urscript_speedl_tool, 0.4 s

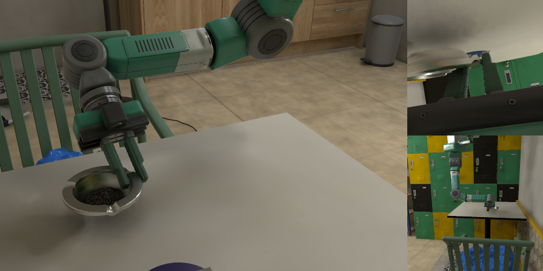R -107 382 549, 43 59 -68, 85 -2 53, 20. Base. Camera 1184, 1 49 87, 100 -1 0

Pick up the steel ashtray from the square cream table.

speedl(in_tool([-0.019, 0.001, -0.014, -0.01, 0.00, 0.01]), a=5)
rq_move(255)
set_base([0.000, 0.000, 0.000])
